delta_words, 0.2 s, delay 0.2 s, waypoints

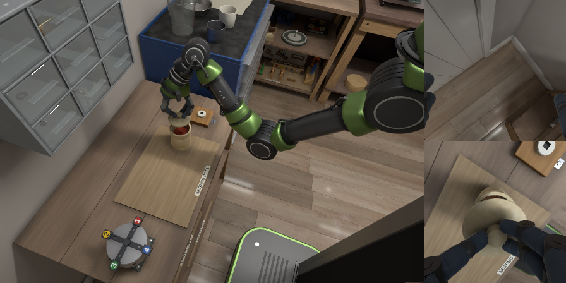R -78 637 579, 4 100 1, 95 -4 31, 12, tips 0 -16 145, 12 13 146, -12 14 147. L -293 717 -284, -36 92 -16, -49 -4 87, 126, tips 0 75 145, 12 -74 147, -12 -74 147. Camera 1572, 5 81 59, 100 -6 0

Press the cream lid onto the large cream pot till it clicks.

R right 1 down 24 tipaway 0 close 12t500510496i500492497m500490496 L right 0 tipaway 0
